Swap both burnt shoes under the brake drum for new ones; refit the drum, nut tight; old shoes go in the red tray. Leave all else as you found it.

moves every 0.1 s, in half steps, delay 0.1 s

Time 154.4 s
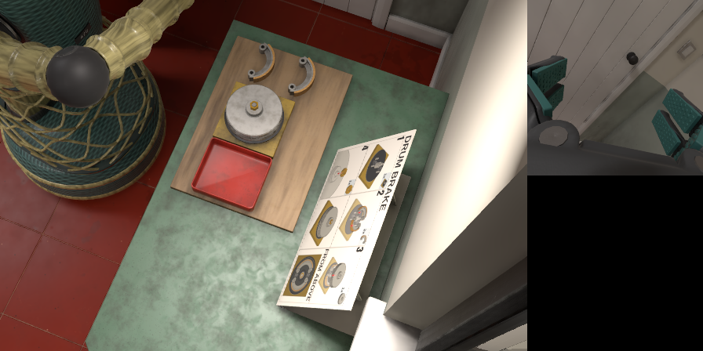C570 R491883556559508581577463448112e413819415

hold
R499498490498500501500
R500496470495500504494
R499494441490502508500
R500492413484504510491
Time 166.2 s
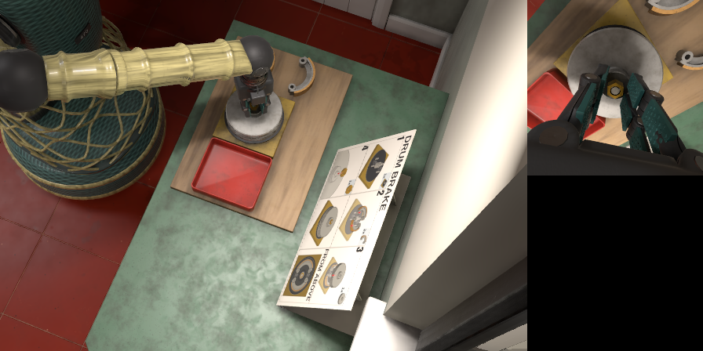C570 R495909445500600500599500516027e390805407

R500500500500522500500
R500500500
R500500500500498500473
hold
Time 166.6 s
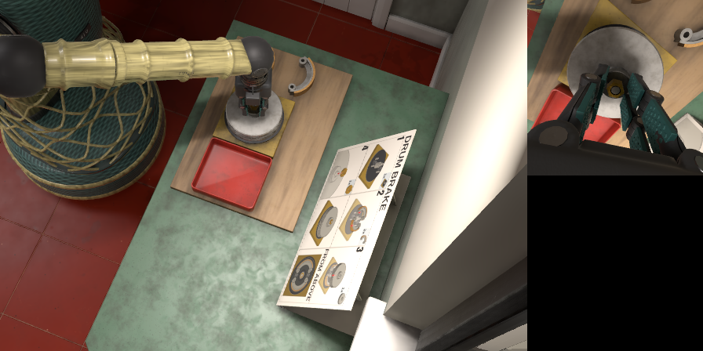C570 R495909445500600500600500497027e390802412

hold
R500500500500500500500
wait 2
R498500501500456500500e501522466
R498500501500410500500
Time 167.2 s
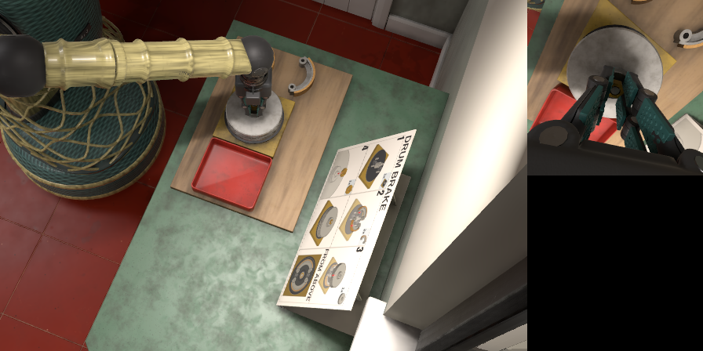C570 R495909445500600500600500498015e390802412

R498500501500394500500e505550433
R498500501500392500500
R500500500502392499500e505554441
R500500500502392499500e506556443
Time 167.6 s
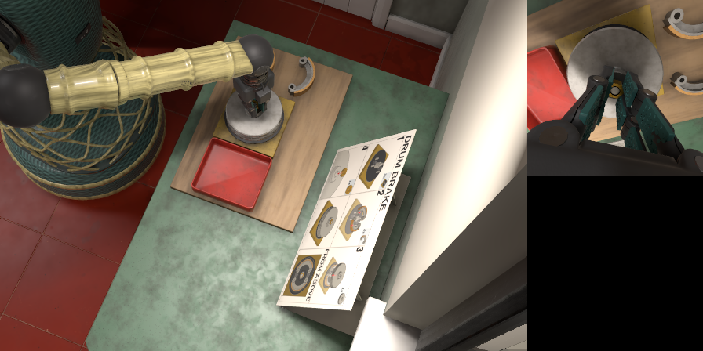C570 R495909445500600499576500565015e391811400

R498498501500392500500e508554449
R498498501500394500500
R498498501500394500500e507550459
R498498501500392500500
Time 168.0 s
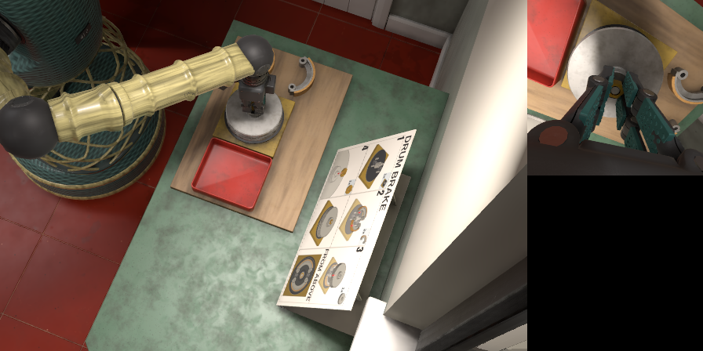C570 R495909445500600500506500600015e392822389

R500498500501392502500e510548467
R498498501501394502500
R498498501500394500500e507546472
R498498501500394500500
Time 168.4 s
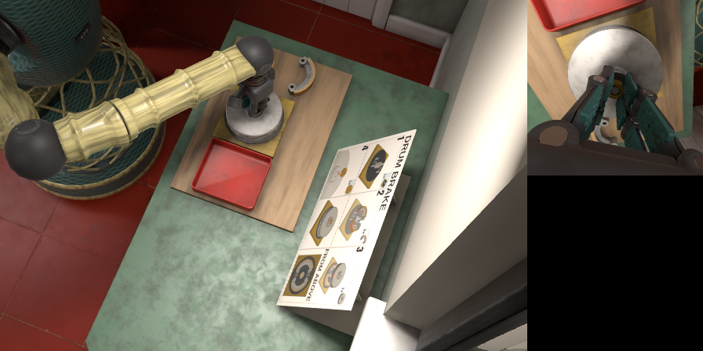C570 R495909445500600500440500580015e394831382

R498498501502392499500e509544478
R498498501500392500500e509544478
R498498501500394500500
R500498500500394500500e507538483
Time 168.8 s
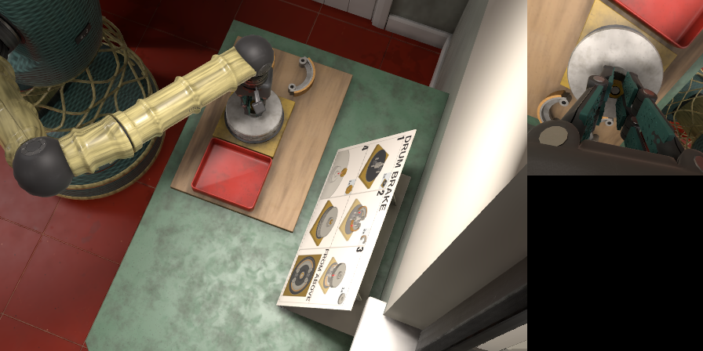C570 R495909445500600500400500502015e396841377

R500498500500394500500
R500498500500392500500e508538487
R498498501500392500500
R498498501500392500500e509536489
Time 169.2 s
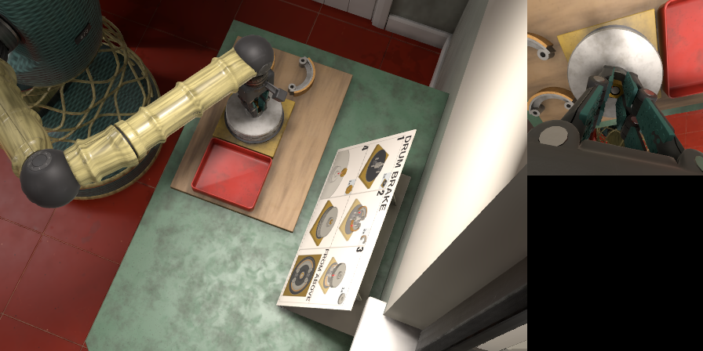C570 R495909445500600500429500429015e397849374

R498498501500394500500
R500498500500394500500e508532491
R500498500500396500500e510534492
R500498500500402500500
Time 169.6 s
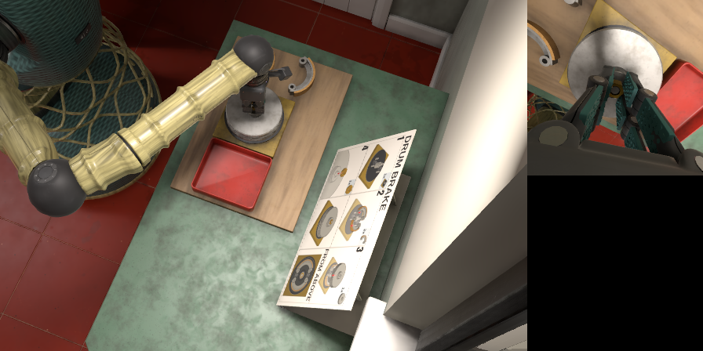C570 R495908445500600500502500400015e399856372

R498498501500436500500
hold
R498498501500496500500
hold
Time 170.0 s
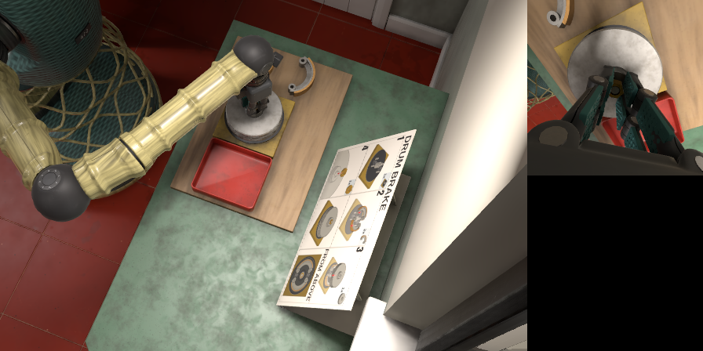C570 R495908445500600500548500412015e400859371

R500500500
hold
hold
hold
R500500500500500500500
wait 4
R500500500500502500512
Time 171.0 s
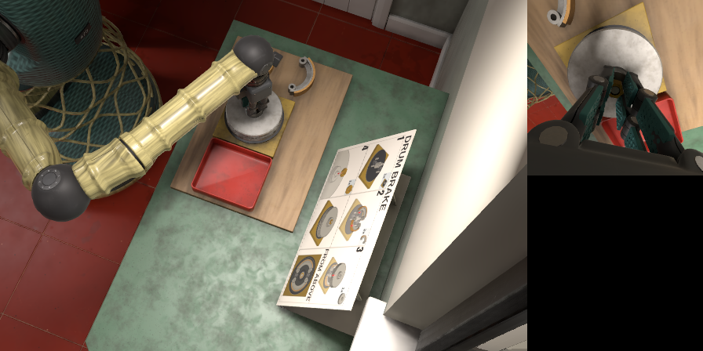C570 R495908445500600500549500413015e400859371

R500498500
hold
hold
R499500503500524500500
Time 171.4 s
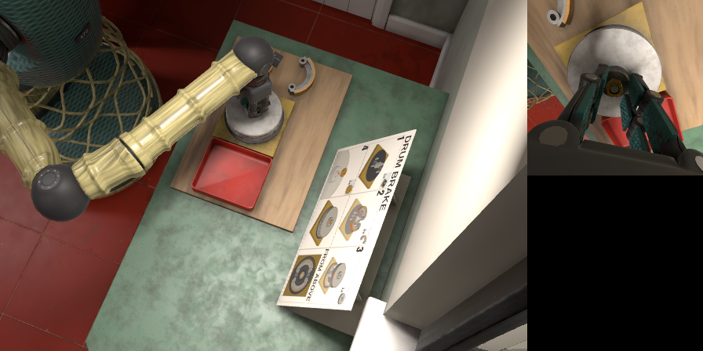C570 R495908444500600500548500412027e400859371

R499500503500568500500e498482505
R501500502500598500500
R500500500500606500500e494472508
R500498500500606500500
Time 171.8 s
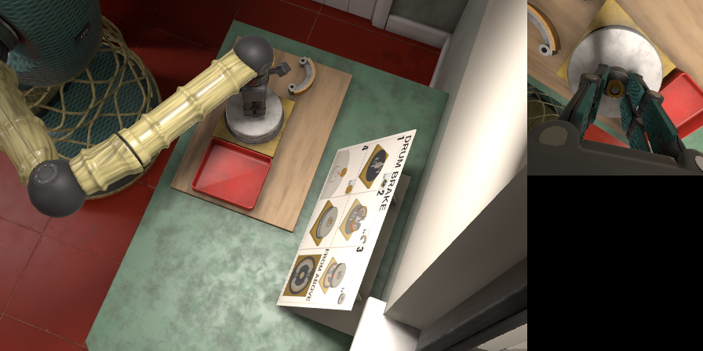C570 R495908445500600500497500400027e399855372

R500500500500606500500e493470511
R500498500500606500500
R501500502500606500500e493468511
R500498500500606500500
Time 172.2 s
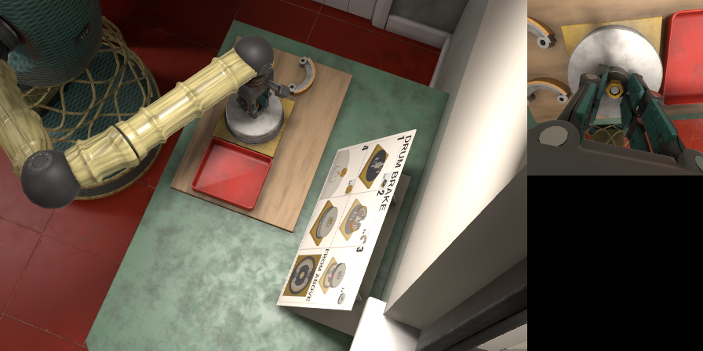C570 R495908445500600500426500433027e397848374

R500500500502608499500e492466513
R500498500502608499500
R498498501500606500500e491464518
R501498502500606500500
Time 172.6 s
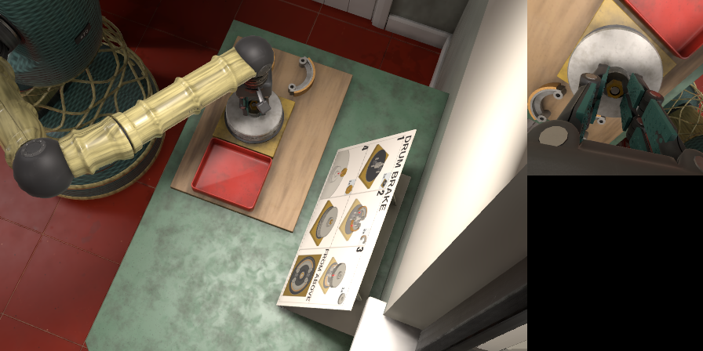C570 R495908445500600500400500507027e395840378

R501500502501608502500e493462522
R500498500500608500500
R500500500500606500500e491458524
R498498501500606500500
